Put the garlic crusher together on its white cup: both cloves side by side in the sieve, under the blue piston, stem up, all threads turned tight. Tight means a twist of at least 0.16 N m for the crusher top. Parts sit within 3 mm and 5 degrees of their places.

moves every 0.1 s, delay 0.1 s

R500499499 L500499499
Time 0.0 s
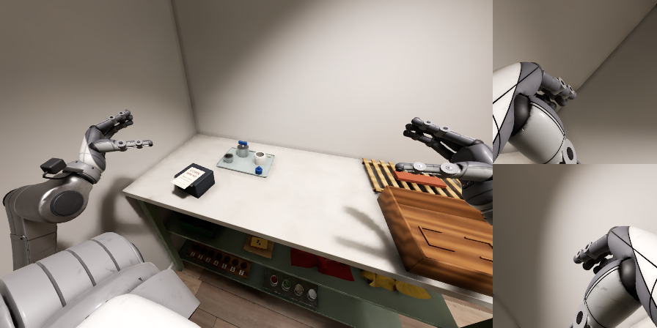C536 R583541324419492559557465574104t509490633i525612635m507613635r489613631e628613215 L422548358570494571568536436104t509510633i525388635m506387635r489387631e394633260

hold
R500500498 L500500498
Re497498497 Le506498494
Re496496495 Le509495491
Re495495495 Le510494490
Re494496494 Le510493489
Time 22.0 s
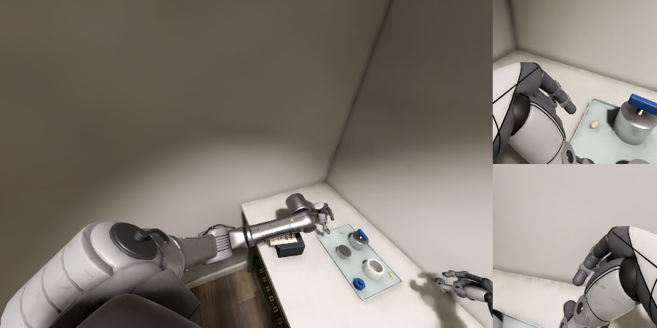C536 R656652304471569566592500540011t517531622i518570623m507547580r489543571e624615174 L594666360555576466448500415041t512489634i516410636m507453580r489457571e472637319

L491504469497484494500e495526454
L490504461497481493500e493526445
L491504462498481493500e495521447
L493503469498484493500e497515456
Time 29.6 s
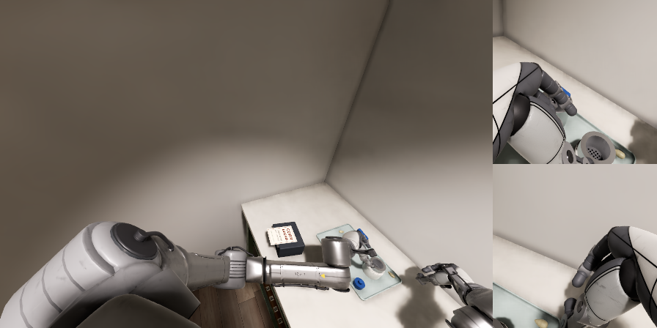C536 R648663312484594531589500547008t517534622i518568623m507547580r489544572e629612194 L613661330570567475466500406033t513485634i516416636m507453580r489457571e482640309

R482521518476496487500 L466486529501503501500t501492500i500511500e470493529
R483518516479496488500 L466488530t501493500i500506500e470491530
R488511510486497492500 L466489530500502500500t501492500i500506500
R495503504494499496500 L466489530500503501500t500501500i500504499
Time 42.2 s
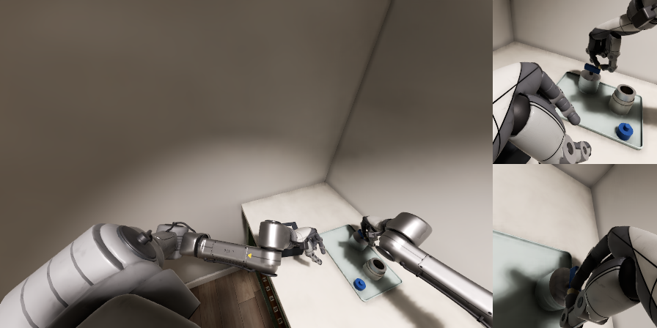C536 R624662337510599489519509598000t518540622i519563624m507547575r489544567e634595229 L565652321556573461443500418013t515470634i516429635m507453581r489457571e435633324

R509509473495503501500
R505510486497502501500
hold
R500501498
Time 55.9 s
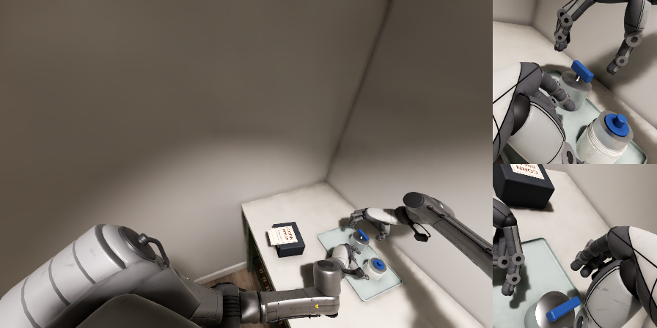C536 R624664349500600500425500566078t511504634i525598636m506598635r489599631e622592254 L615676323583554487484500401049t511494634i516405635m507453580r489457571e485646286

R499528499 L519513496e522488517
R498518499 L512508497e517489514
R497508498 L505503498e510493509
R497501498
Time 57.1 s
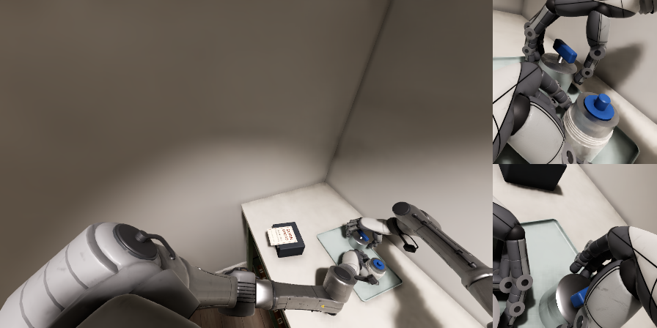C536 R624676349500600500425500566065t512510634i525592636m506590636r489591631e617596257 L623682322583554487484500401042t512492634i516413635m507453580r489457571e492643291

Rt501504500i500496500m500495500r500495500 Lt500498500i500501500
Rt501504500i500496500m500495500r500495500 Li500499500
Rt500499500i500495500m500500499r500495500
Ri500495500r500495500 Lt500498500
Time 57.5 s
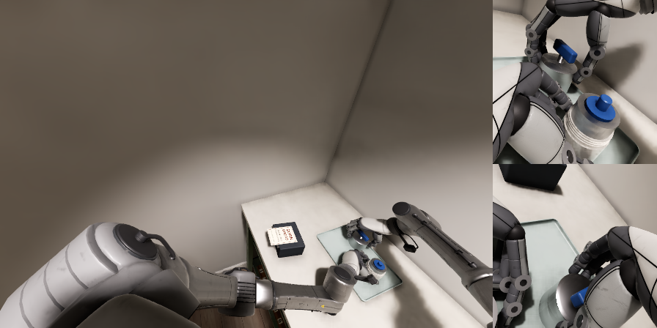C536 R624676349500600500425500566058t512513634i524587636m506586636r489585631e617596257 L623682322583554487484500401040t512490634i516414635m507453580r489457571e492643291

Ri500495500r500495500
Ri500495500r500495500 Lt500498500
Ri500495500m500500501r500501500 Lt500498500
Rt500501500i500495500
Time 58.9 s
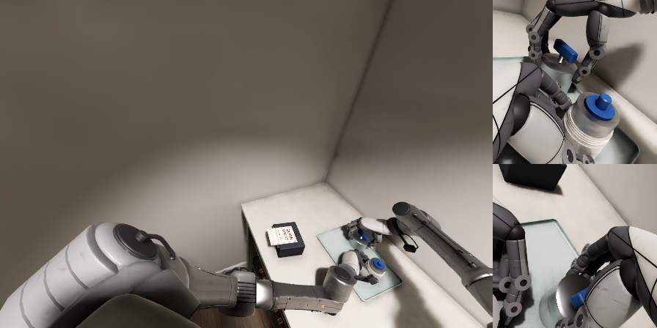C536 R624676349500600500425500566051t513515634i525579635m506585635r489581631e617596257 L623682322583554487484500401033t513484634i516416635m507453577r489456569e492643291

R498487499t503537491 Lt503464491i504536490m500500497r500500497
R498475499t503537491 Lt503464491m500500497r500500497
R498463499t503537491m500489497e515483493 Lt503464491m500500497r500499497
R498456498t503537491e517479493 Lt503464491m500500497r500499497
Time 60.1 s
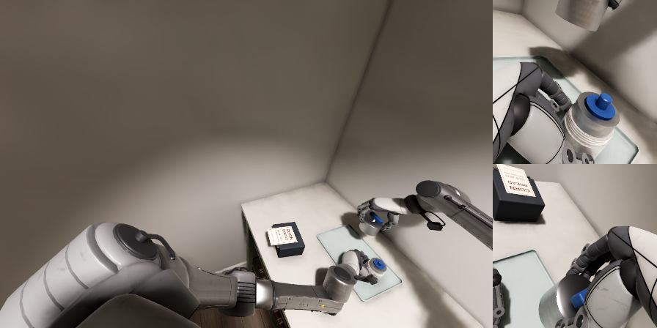C536 R624645349500600500425500566051t513515634i525579635m506585635r489581631e630581249 L623682322583554487484500401033t513484634i516417635m507452568r489454560e492643291

Rt502537491 Lt503464491
Rt502537491 Lt503464491
Rt502537491 L498498499t502464491
Rt502537491 Lt502464491
Rt502537491 Lt502464491
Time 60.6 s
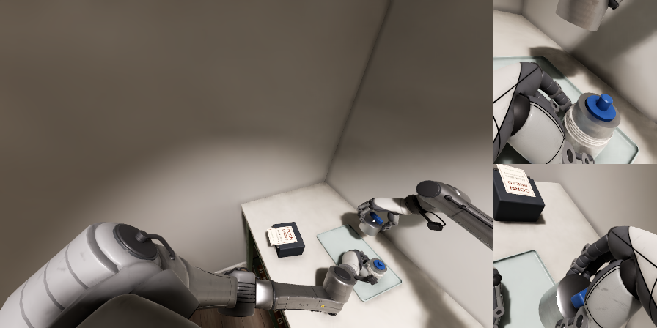C536 R624645349500600500425500566051t513515634i525579635m506585635r489581631e630582249 L623682321583554487484500401033t513484634i516417635m507452568r489454560e492643291

Rt502537491 Lt502464491
Rt502537491 Lt502464491
Rt502537491 Lt502464491
Rt502537491 Lt502464491
R498499499500498500500t502537491 Lt502464491
R496501498500495499500t502537491 Lt502464491
R494502496500492499500t502537491e495498510 Lt502464491
R494504495500489500500t502537491e493497512 L498497500t502464491
R494505494500486500500t502537491e491497516 Lt502464491
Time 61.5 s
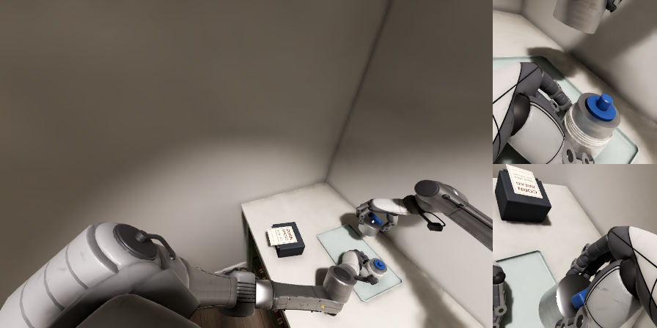C536 R623646348501600500419500559051t513515634i525579635m506585635r489581631e628581251 L623682321583554487484500401033t513484634i516417635m507452568r489454560e491643291

R492506493500483500500t501537491e489496519 Lt502464491
R491506493500479500500t501537491e484496523 Lt502464491
R492507491499476500500t501537491e479495528 Lt502464491
R492507490499473499500t501537491e475494532 Lt502464491
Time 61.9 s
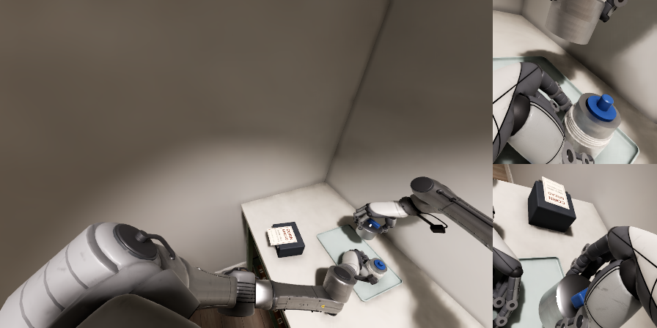C536 R621649345500600501408500538051t513515634i525579635m506585635r489581631e625580256 L623681321583554487484500401033t513484634i516417635m507452568r489454560e491643291

R493505489500471499500t501537491e471493536 Lt502464491
R494504489500469500500t501537491e463493539 Lt502464491
R495502490500471500500t501537491e457495541 Lt502464491
R497499492500476499500t501537491 Lt502464491
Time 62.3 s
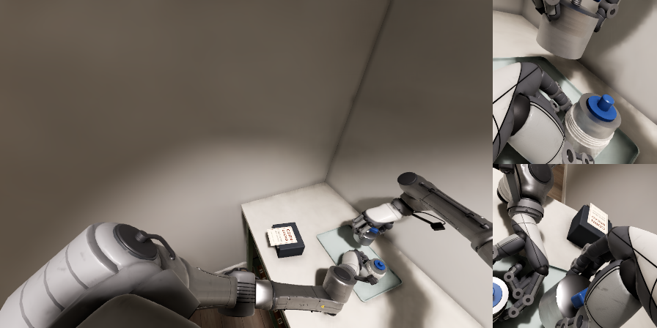C536 R619653341499600501401500490051t513515634i525579635m506585635r489581631e611577272 L623681321583554487484500401033t513484634i516417635m507452568r489454560e491643291

R495498490499480499500t501537491e456500531 Lt502464491
R493498483498475499500t501537491e473504516 Lt502464491
R495496480499466498500t501537491e481504512 Lt502464491
R499494482500464498500t501537491e478501514 Lt502464491
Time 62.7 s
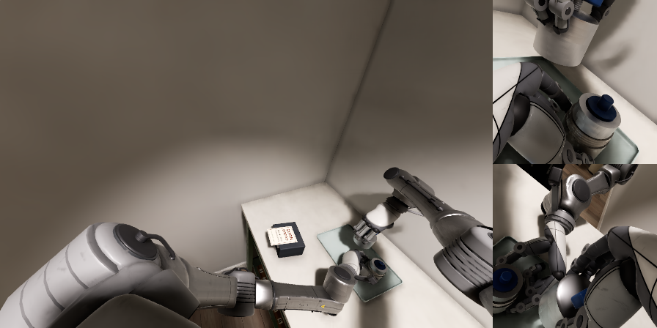C536 R619653337499600501411500454051t513515634i525579635m506585635r489581631e599577280 L623681321583554487484500401033t513484634i516417635m507452568r489454560e492643290

R499493486499468499500t501537491e476499512 Lt501464491
R499493490499476499500t501537491r501493499e487498507 Lt501464490
R499492495500483499500t501537491e504494500 Lt501464490
R500493494500487499500t501537491e519489492 Lt501464491
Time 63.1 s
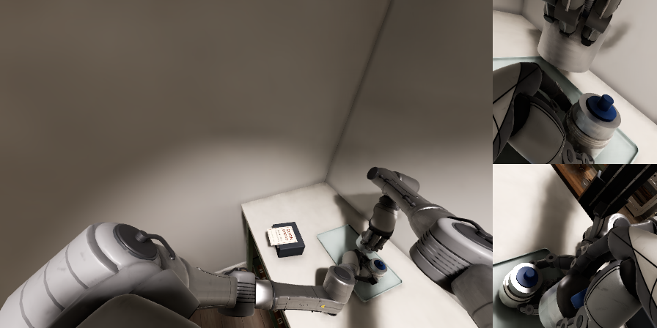C536 R620652334499600501439500421051t513515634i525579635m506585635r489581632e594575284 L623681321583554487484500401033t513484634i516417635m507452568r489454560e492643290

R501494489499488499500t501537491e524487490 Lt501464491
R501493487500486500500t501537491e521486492 Lt501464491
R500491489500483500500t501537491e515485494 Lt501464490
R499489490500482500500t501537491e511484497 Lt501464490
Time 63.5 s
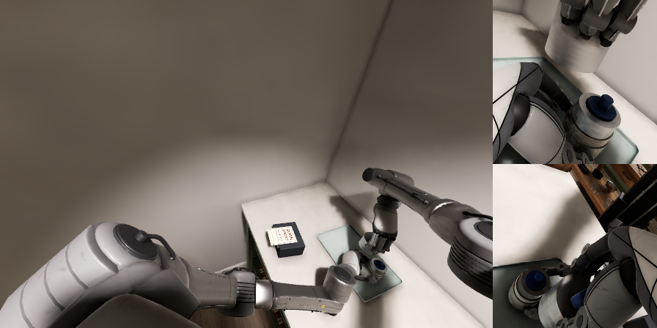C536 R621650332500600500457500410051t513515634i525579635m506585635r489581632e605568279 L623682321583554487484500401033t513484634i516417635m507452568r489454560e491643291

R500489492500483500500t501537491e507486498 L498499500t501464491
R501489494500486500500t501537491e502488501 Lt501464491
R500491495500488500500t501537491e501492501 Lt501464491
R500492495500491500500t501537490e500493502 Lt501464490
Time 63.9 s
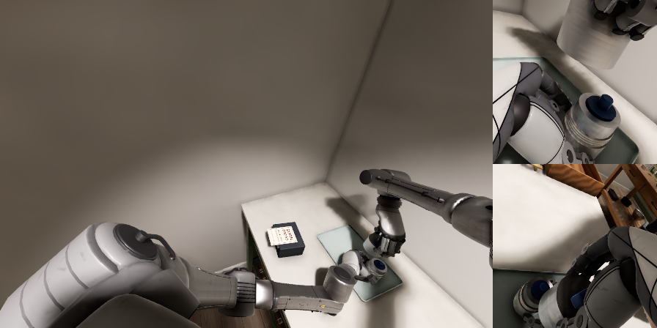C536 R622646329500600500480500402051t513515634i525579635m506585635r489581632e609560277 L623681321583554487484500401033t513484634i516417635m507452568r489454560e492643291

R500494496500494500500t501537490 Lt501464490
R499496497t501537491 Lt501464491
Rt501537491i497478494 Lt501464491
Rt501537491 Lt500464490
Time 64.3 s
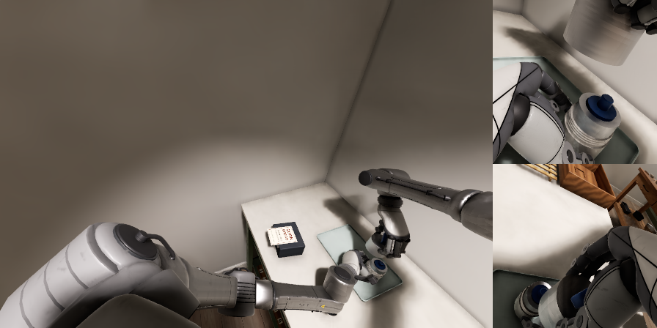C536 R622645328500600500487500401051t513515634i525579635m506585635r489581632e610558276 L623681321583554487484500401033t513484634i516417635m507452568r489454560e492643291

Rt501537491 Lt500464490
Rt501537491 Lt500464490
Rt501537491 Lt500464490
Rt501537490 Lt500464491
R499497498t500537490 Lt500464491
Rt500537491 Lt500464491
Rt500537491 Lt500464490
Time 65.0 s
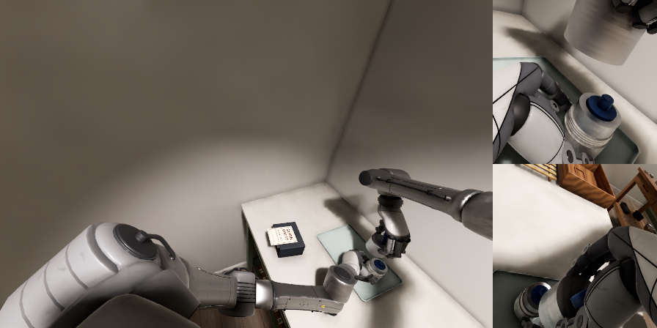C536 R623645328500600500487500401051t513515634i525579635m506585635r489581632e611557276 L623681321583554487484500401033t513484634i516417635m507452568r489454560e492643291

Rt500537491 Lt500464490
Rt500537491 Lt500464491
R498499499t500537491r500493498 Lt500464491
R498504498t500537491 Lt500464490
R498510498t500537490 Lt500464490
R499513499t500537490r500494499 Lt500464490
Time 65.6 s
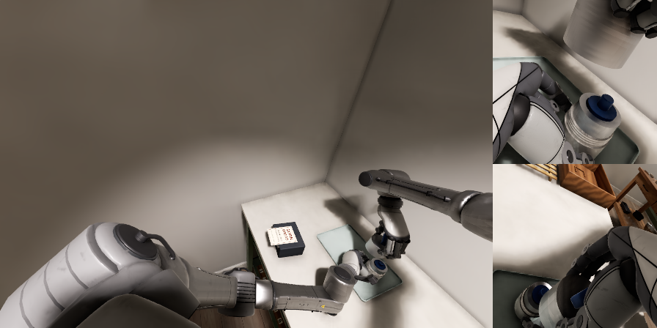C536 R623647328500600500487500401051t513515634i525579635m506585635r489580631e610560277 L623681321583554487484500401033t513484634i516417635m507452568r489454560e492643291

R498513499t500537490 Lt500464490
R498508499t500537491 Lt500464490
Rt500537491 Lt500464491
Rt500537491 Lt499464491
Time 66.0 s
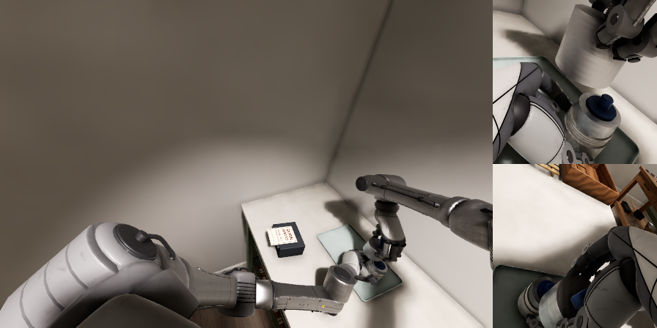C536 R623651328500600500487500401051t513515634i525579635m506585635r489580631e608563277 L623681321583554487484500401033t513484634i516417635m507452568r489454560e492643290

Rt500537491 Lt499464490
R499498497t499536492i498479495m501490498 Lt499464490
R503499490t499530494i498482496m501491498r501495499 Lt499464490
R508501481t498527495i498484496m501492498e514495489 Lt499464490
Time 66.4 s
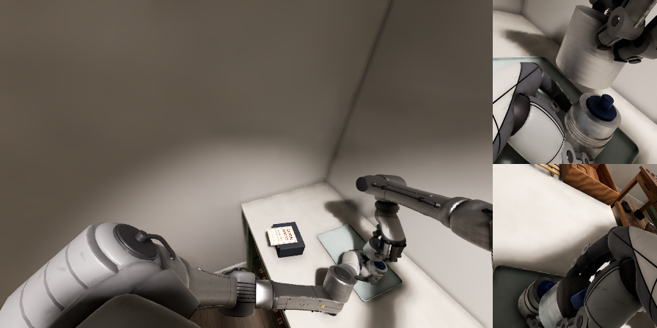C536 R624652326500600500487500401051t513514634i525579636m507585635r489580631e611563276 L623681321583554487484500401033t513484634i516417635m507452568r489454560e492643290

R510507479t498525496i498485497m500493499r500496499e512498490 Lt499464490
R508514482t498524496i498486497m500494499r500496499 Lt499464490
R504517489t497523497 Lt499464490
R500516496t497522497i498488498m500495499 Lt499464491
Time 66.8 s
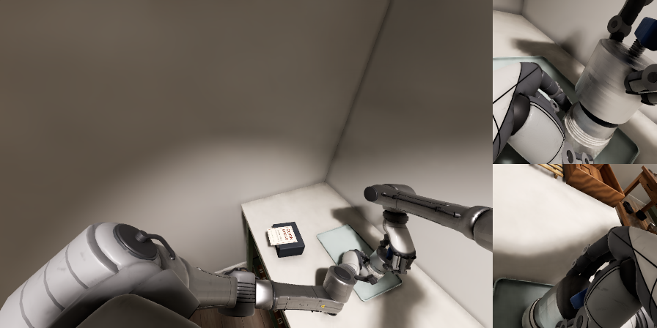C536 R627658320500600500487500401052t512513634i525579636m507584635r489580631e615563272 L623681322583554487484500401033t513484634i516417635m507452568r489454560e491643291

R498514499t497522497r500497499 Lt499464491
R498513499t497521497 Lt499464490
R498508499t497521497i499488497 Lt499464490
Rt497521497r500498500 Lt499464490
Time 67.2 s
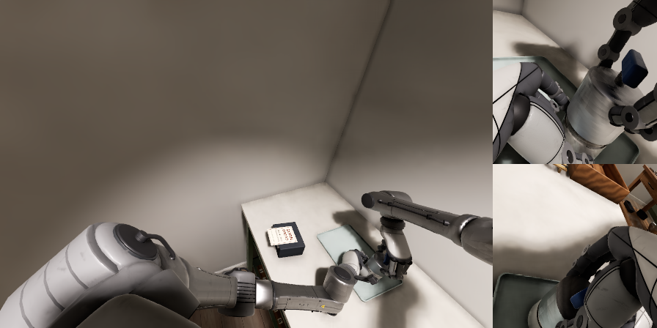C536 R627663320500600500487500401052t512513634i524578636m507584635r489580631e613569272 L623681321583554487484500401033t513484634i516417635m507452568r489454560e492643291

Rt497521497i499489498 Lt499464490
Rt497521497 Lt499464490
Rt497521497m500496499 Lt499464490
Rt497521497e499511499 Lt499464490
R498500498500499500500t497521497e502518494 Lt499464490
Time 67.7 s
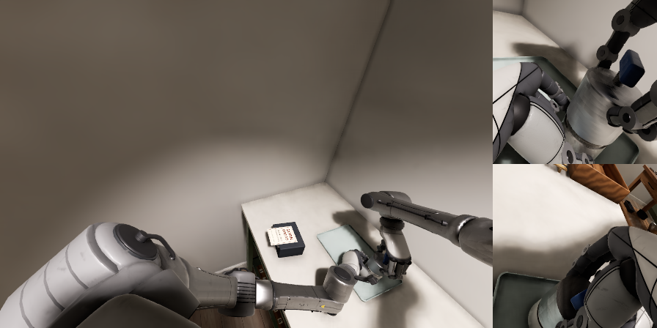C536 R627663320500600500487500401052t512513634i524578636m507584635r489580631e614570272 L623681321583554487484500401033t513484634i516417635m507452568r489454560e492643291

Rt497520497e503523492 Lt499464490
Rt497520497r501497500e502525491 Lt499464491
Rt497520497e500526492 Lt499463491
Rt497520497e497526494 Lt499463491
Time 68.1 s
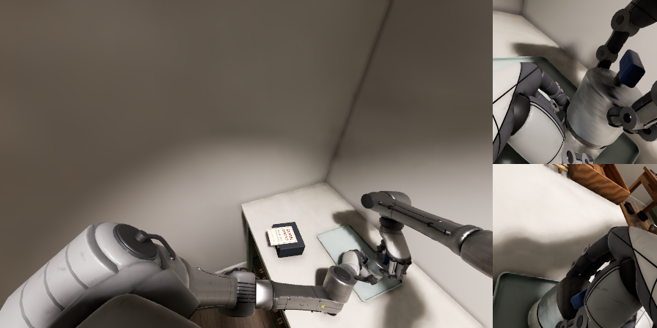C536 R627663320500600499488499401052t512513634i524578636m507584635r489580631e616579267 L623681321583554487484500401034t513485634i516418635m507452568r489454560e492643291

R498500498501507500500t497520497e495527495 Lt499463490
R497501497501529500500t497520497 Lt499463490
R496501495500549499500t497520497 Lt499463490
R495501495500557500500t497520497r500497499 Lt499463490
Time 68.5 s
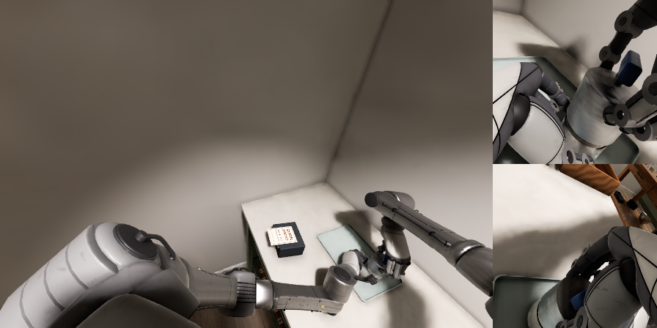C536 R627664319500600500460500408052t512513634i524578636m507584635r490580631e616586264 L623682322583554487484500401034t513485634i516418635m507452568r489454560e492643291

R495501496501559500500t497520497 Lt499463490
R494501496501558500500t497520497e529510459 Lt498463490
R495501497501558500500t497520497r500498500e530510450 Lt498463490
R495500499501559500500t497521497i499490498e528512444 Lt498463490
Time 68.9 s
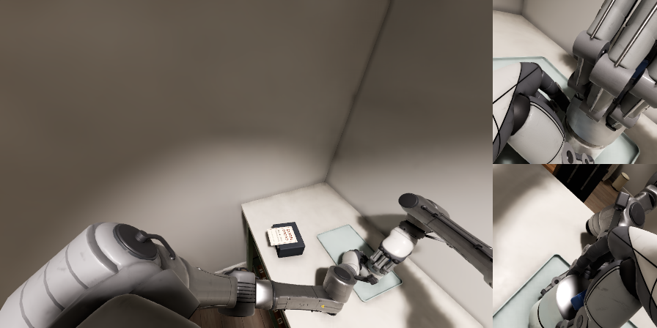C536 R625664318501600500404501471052t512513634i524578636m507584635r490580631e628590246 L623682322583554487484500401034t513485634i516418635m507452568r489454560e492643291

R495500500501559501500t497521497e523513441 Lt498463490
R495501501501559500500t497520497e518511442 Lt498463490
R496501501501557500500t497520497 Lt498463490
R496501501501554500500t497520497i499489498 Lt498463490
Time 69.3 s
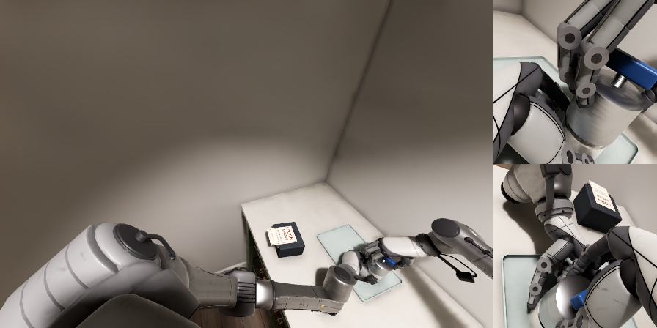C536 R623664319501600499417501556052t512513634i525579636m507585635r490581631e636594222 L623682322583554486484500401034t513485634i516418635m507452568r489454560e492643291

R495501503501552500500t497520497e491534462 Lt498463490
R496501503501553500500t497520498e475555470 Lt498463490
R498501503501554499500t497520497e467557482 Lt498463490
R499501503500556499500t497520497 Lt498463490
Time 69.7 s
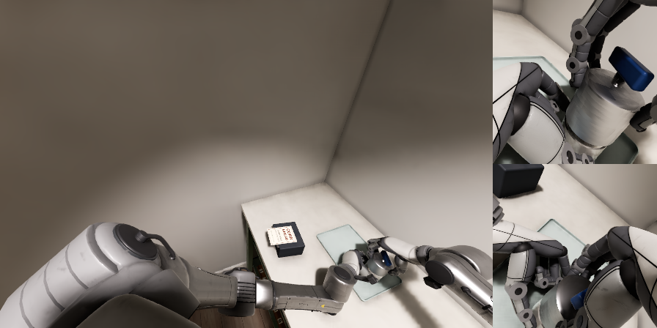C536 R623664321499600499481501598052t513514634i525579636m507585635r490581631e629612209 L623682322583554486484500401034t513485634i516418635m507452568r489454560e492643291

R499501504500558499500t497520497 Lt498463490
R500501503500559498500t497520497 Lt498463490
R501501502500559498500t497520497 Lt498463490
R502501501499558499500t497520497r500497499 Lt498463490
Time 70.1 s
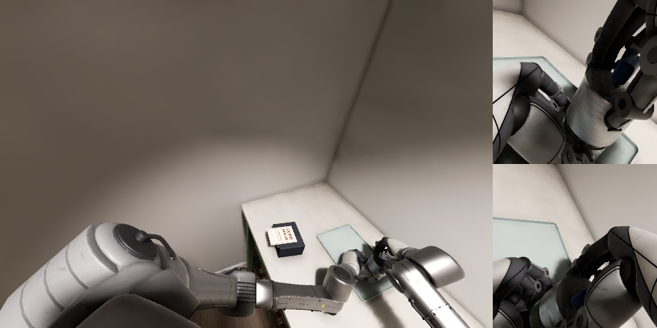C536 R624664323499600500562500578052t513514634i525579636m507585635r490581631e610630217 L623682322583554486484500401034t513485634i516418635m507452568r489454560e492643291

R503500501499558499500t497520497e459513551 Lt498463490
R503501500499558499500t497520497 Lt498463490
R502501498499557499500t497520497e469494554 Lt498463490
R500500498498539499500t497520497 Lt498463490
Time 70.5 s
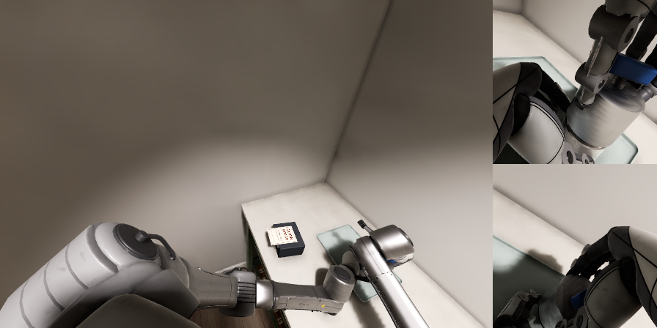C536 R626664323499600501600501503052t512513634i525579636m507585635r490581631e594633238 L623682322583554487484500401034t513485634i516418635m507452568r489454560e492643291

R499500499499516499500t497520497 Lt498463490
Rt497520497 Lt498462490
Rt497520497 Lt498462490
Rt497517498i499490498m500496500r500498500 Lt498462490
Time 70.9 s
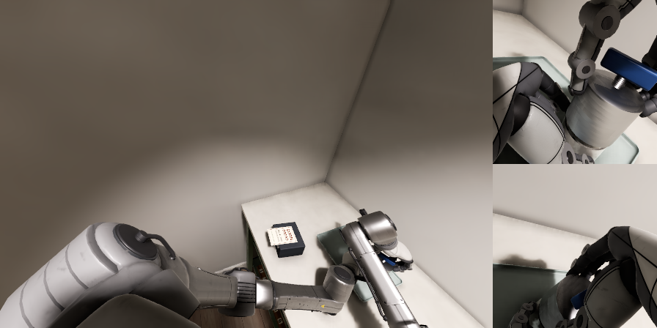C536 R626664323500600501598500478052t513513634i525579636m507585635r490581631e592632242 L623682322583554487484500401034t513485634i516418635m507452568r489454560e492643291

Rt499507499i499496499m500498500r500499500 Lt498463490
R499501499t500499500i500501500m500500499r500500499 Lt498463490
Rm500501500r500501500 Lt498462490
Ri500501500 Lt498462490
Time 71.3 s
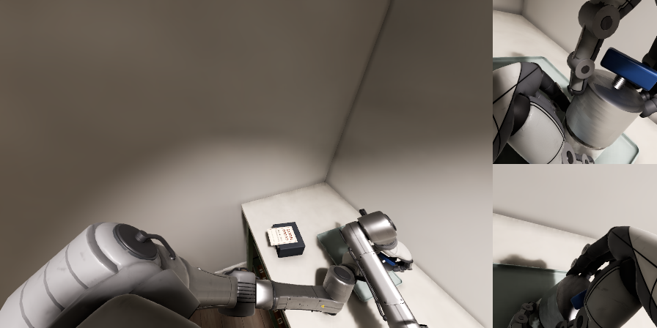C536 R627664323500600500598500478055t512511634i525580636m507585634r490581631e592632242 L623682322583554487484500401034t513485634i516418635m507452568r489454560e492643291

Rt500501500i500501500m500502500r500502500 Lt498462490
R498499499500501500500t500499500i500502500m500503500r500503500 Lt497463490
Rt499495500i500507500m500506500r500507500 Lt497463490
R499498500500499500500t499492500i499515500m500509501r500511500 Lt497463490
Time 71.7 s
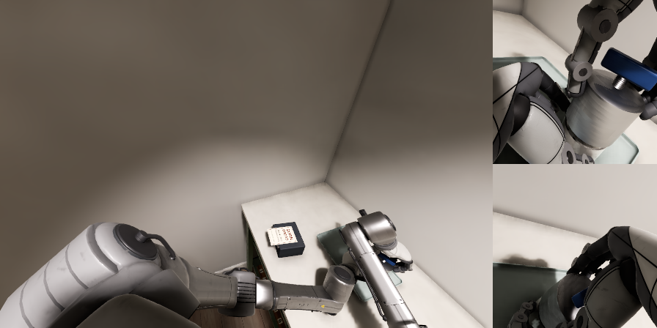C536 R626665322500600500597500477060t512510634i525583636m507589635r490586631e592632242 L623682322583554487484500401034t513485634i516418635m507452568r489454560e492643291

R498498500500480500500i499515499m500508500r499511500 Lt497463490
R496498501500457500500t500498500i500508499m500504500e529503462 Lt497463490
R495499499500445500500t500501500e539498451 Lt497463490
R494499497500442501500t500502500i500499500e541491450 Lt497463490
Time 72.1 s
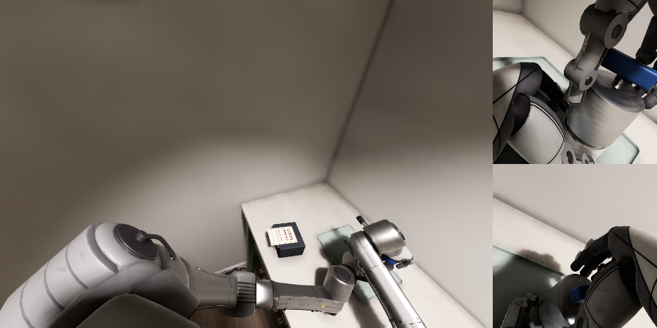C536 R625665323500600499595500530076t511505634i525597635m507597635r489596631e602632228 L623681322583554487484500401034t513485634i516418635m507452568r489454560e492643291

R494498497501442501500e542483453 Lt497463490
R494498498501442501500e544474459 Lt497463490
R495498497501441501500 Lt497463490
R496498496501441501500 Lt497463490
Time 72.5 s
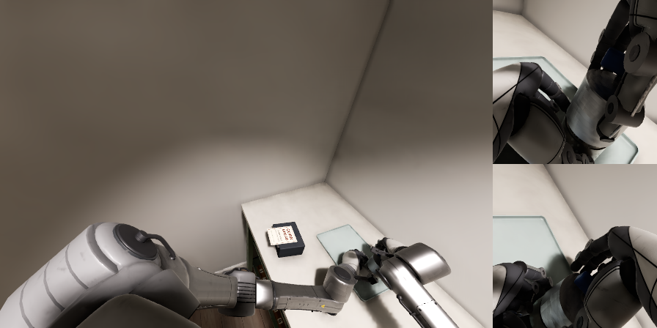C536 R623665322501600498538501593074t511506634i525596635m507597635r489596631e620622211 L623682322583554487484500401034t513485634i516418635m507452568r489454560e492643291

R497497495501444502500 Lt497463490
R499497495501446502500 Lt497463490
R500497495501447502500e526454519 Lt497463490
R501497496500448501500e513467530 Lt497463490
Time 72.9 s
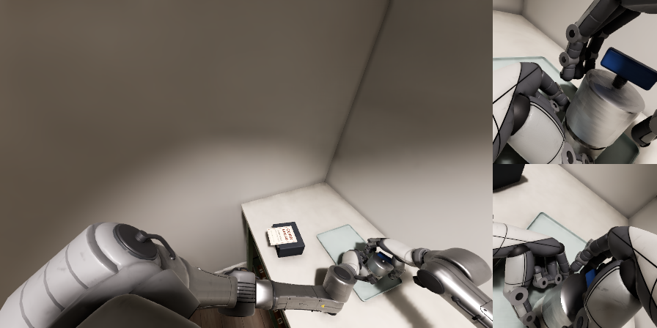C536 R623665320501600499457501590074t511506634i525596635m507597635r489596631e635601212 L623681322583554487484500401034t513485634i516418635m507452568r489454560e491643291

R500496497500447501500 Lt497463490
R500496497500445502500 Lt497463490
R501496497500442502500 Lt497463490
R501496498499441501500 Lt497463490
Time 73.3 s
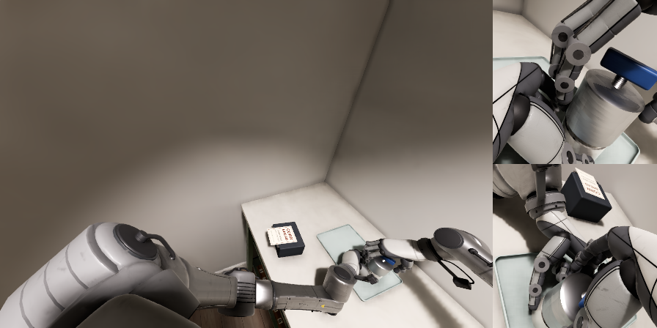C536 R624665318500600501404500529074t511506634i525596635m507597635r489596631e633594231 L623681322583554487484500401034t513485634i516418635m507452568r489454560e491643291

R501497499499441500500 Lt497463490
R502497500499442500500 Lt497463490
R502497500499442499500 Lt496463490
R502497501499442499500e464487551 Lt496463490
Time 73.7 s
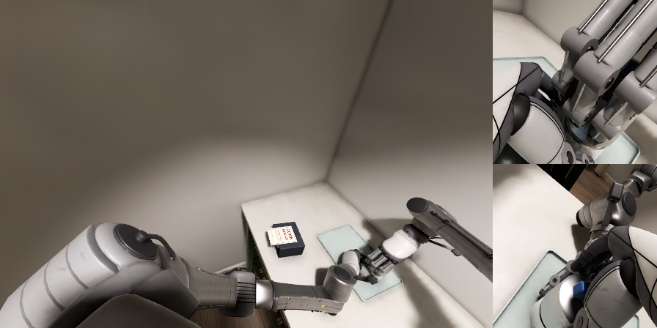C536 R626665318499600501416500445074t511506634i525596635m507597635r489596631e622590255 L623681321583554487484500401034t513485634i516418635m507452568r489454560e491643291

R502497502499442498500t501503500i500496500m500497500r500496500e471486540 Lt496463490
R501496503499442498500t501505500i500494500m500495500r500494500e482482528 Lt496463490
R500497502499452499500t501505500i500494500m500495500e491483517 Lt496463490
R500497500499476499500t501505500i500494500m500495500r500495500 Lt496463490
